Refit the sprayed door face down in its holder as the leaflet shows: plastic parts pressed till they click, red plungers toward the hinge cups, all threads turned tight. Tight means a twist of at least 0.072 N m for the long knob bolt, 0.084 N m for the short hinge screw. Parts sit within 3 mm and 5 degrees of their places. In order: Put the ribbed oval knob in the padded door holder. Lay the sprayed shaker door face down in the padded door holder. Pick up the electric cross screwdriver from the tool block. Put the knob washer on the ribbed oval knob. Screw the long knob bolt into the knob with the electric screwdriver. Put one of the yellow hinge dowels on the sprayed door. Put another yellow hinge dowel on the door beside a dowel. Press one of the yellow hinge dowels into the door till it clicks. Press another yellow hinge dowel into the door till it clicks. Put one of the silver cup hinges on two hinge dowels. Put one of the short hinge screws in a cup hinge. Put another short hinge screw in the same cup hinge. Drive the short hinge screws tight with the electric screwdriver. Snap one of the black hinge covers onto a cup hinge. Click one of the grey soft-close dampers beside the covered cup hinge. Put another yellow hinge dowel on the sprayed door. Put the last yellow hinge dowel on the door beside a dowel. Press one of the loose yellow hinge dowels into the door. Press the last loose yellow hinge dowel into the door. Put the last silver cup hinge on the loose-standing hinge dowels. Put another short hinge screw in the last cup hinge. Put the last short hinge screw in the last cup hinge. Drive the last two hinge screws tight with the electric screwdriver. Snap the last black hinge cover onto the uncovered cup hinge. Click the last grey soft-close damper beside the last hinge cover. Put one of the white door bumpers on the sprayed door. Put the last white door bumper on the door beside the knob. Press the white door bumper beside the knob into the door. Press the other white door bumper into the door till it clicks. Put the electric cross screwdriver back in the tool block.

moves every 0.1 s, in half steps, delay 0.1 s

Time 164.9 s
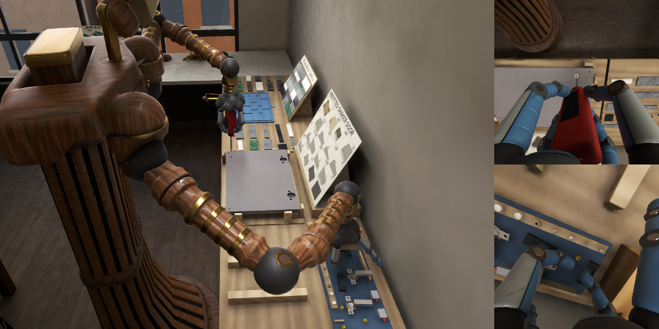C535 R578763481500600500533500594017t500482663i646500658m500518663r354500658e516682397 L480717632499600500426499567038t500530678i530500678m500472677r472499678e396614683

Lt497475486
Lt497475486
L497496499t497475486
L497504499t497475486
L499520496t497475486
L501528496t497475486
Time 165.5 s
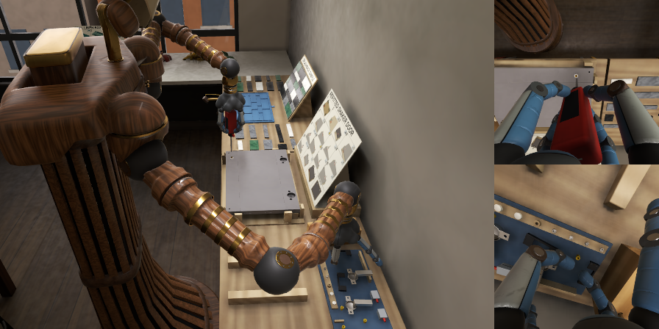C535 R578763481500600500533500594017t500482663i646500658m500518663r354500658e516682397 L480718632499600500426499567038t500530678i530500678m500472677r472500677e396615683

L501522496t497475486
L499514496t497475486
L499510496t497475486
R497498499 L497508497t497475486
L497508499t497475486
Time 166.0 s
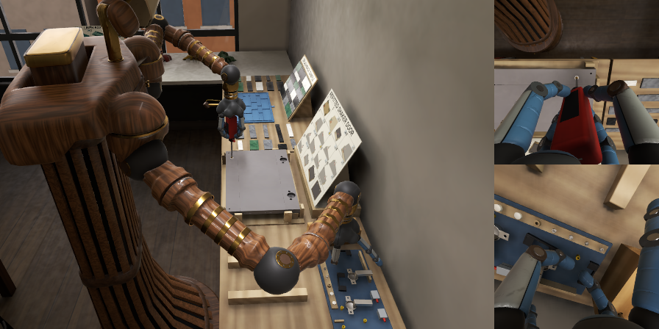C535 R578763481500600500533500594017t500482663i646500658m500518663r354500658e516682397 L481725632499600500426499567038t500530678i530500678m500472677r472500677e398619684

L497506499t497475486
Lt497475486
Lt497475486
L498506501t497475486
Lt497475486
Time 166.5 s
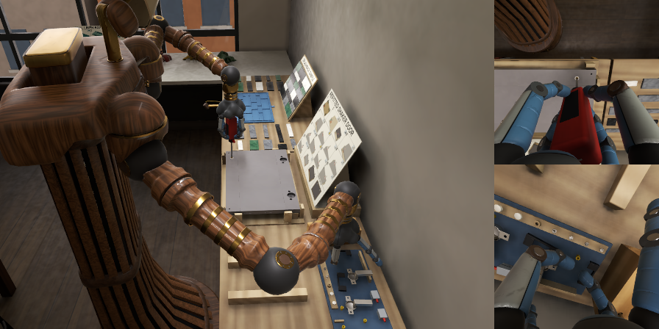C535 R578763481500600500533500594017t500482663i646500658m500518663r354500658e516682397 L481725632499600500426499567038t500530677i530500677m500472677r472500677e398620684

L497506499t497475486
Lt497475486
Lt497475486
L497508499t497475486
Lt497475486
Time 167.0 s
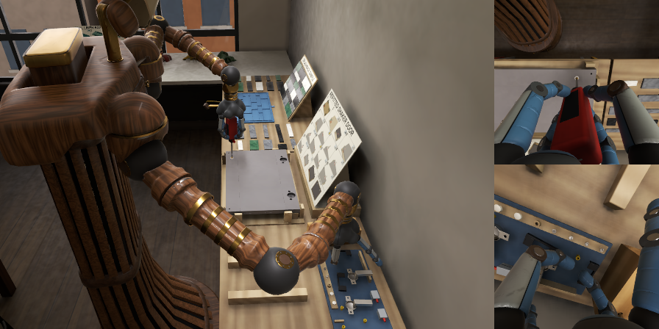C535 R578763481500600500533500594017t500482663i646500658m500518663r354500658e516683397 L481725632499600500426499567038t500530677i530500677m500472677r472500677e398620684

Lt497475486
Lt497475486
Lt497475486
Lt497475486
Lt497475486
